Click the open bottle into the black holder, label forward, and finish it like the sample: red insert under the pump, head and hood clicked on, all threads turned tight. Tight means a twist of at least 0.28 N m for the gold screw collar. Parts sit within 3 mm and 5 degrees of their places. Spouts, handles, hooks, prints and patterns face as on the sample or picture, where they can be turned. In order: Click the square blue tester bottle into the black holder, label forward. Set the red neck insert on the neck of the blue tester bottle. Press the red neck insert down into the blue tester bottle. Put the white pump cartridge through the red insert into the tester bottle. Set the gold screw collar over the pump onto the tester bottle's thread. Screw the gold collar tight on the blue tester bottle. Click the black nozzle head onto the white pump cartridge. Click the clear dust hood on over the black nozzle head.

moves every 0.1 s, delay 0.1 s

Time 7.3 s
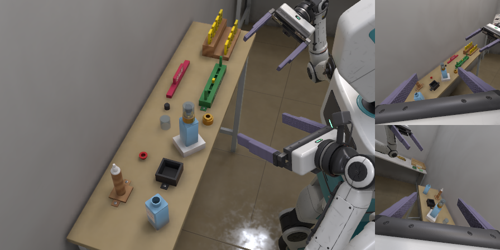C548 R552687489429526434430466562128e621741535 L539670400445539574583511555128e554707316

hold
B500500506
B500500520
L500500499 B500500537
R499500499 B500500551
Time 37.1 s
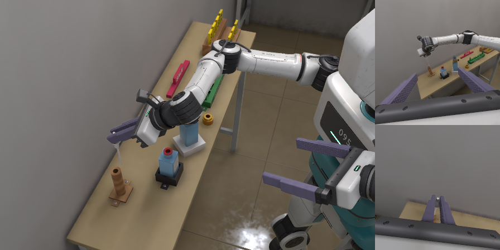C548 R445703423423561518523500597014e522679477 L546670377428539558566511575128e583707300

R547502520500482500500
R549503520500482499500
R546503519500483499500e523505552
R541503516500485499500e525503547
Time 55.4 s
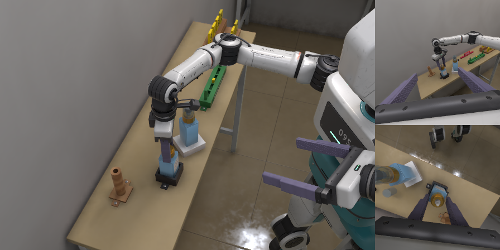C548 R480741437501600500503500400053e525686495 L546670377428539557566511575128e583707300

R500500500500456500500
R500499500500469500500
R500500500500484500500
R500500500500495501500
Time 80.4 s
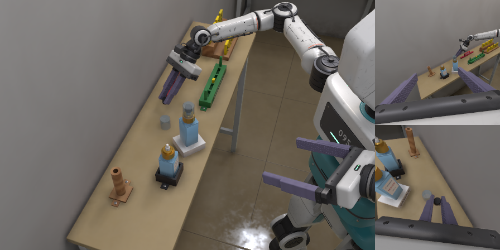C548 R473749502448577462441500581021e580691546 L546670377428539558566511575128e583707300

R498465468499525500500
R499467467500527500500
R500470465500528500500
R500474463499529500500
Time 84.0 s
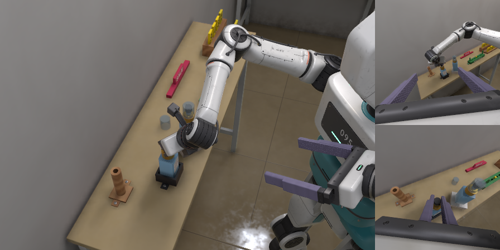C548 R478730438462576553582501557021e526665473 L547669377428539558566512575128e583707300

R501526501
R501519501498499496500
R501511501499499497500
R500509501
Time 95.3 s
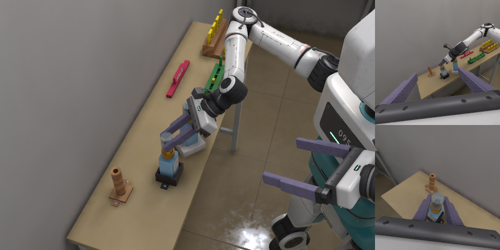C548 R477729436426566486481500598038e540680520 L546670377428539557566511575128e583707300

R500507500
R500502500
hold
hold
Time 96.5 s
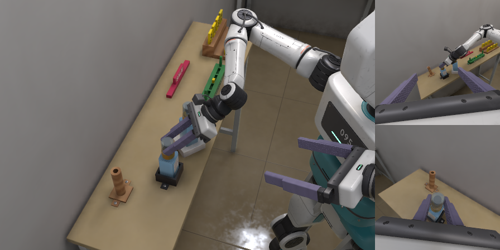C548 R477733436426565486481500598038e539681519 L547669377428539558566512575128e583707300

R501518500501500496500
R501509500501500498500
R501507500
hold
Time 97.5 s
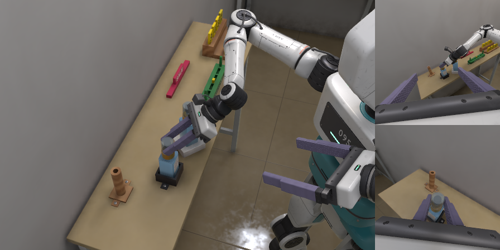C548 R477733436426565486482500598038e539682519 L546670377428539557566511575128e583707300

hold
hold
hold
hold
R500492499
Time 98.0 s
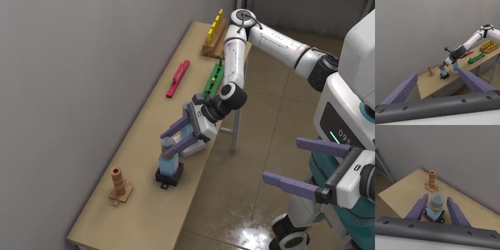C548 R477733436426566486482500598059e539681519 L546670377428539558566511575128e583707300

R501483500e502491500
R503471500e504486502
R506463501e506484504
R513463503
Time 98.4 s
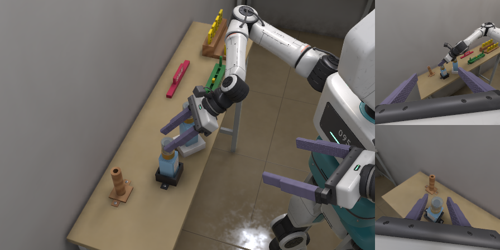C548 R478721436426565486481500598059e541676520 L546670377428539558566511575128e583707300

R520467504500500500500
R518476504
R512485503
R505493501
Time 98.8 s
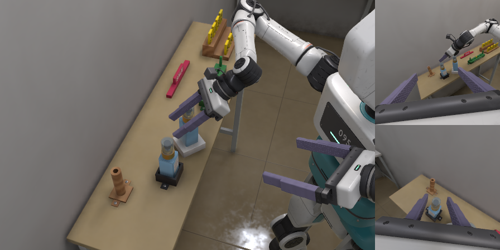C548 R486710438426565486481500598059e544673522 L546670377428539558566511575128e583707300

hold
hold
R500500500
hold
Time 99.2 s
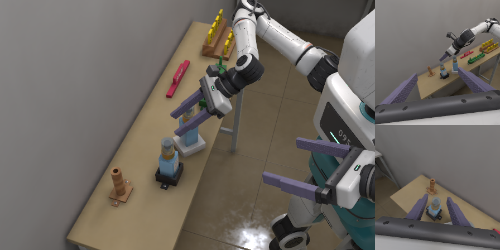C548 R486710438426565486481500598059e544672522 L546670377428539558566511575128e583707300

hold
hold
hold
hold
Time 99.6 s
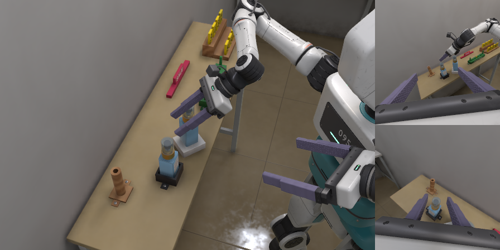C548 R486710438426565486481500598059e544672522 L546670377428539558566511575128e583707300

done
